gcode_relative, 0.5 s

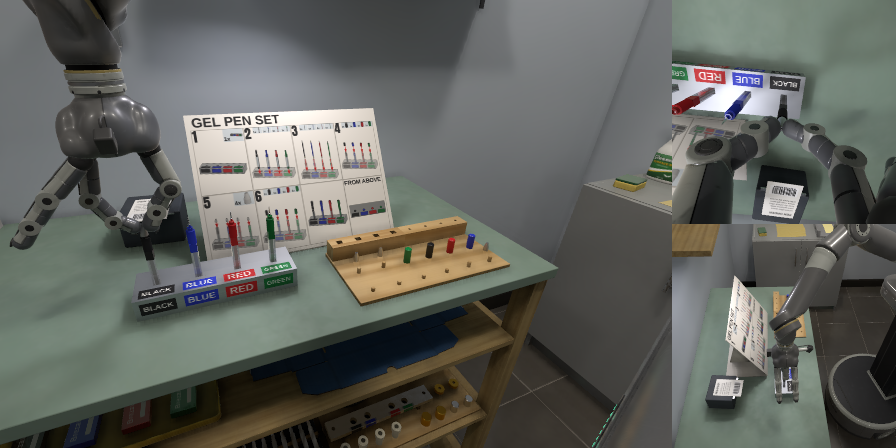R 699 145 156, -1 -2 -100, 23 97 -2, 1, tips 0 -16 176, 30 125 157, 0 8 176, -30 125 157. Camera 169 194 389, 69 -56 -46, -61 -79 3

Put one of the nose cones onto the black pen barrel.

G91 G1 X2.2 Y-1.6 Z-0.1 A-0.1 B0.0 C-55.3 S0.0
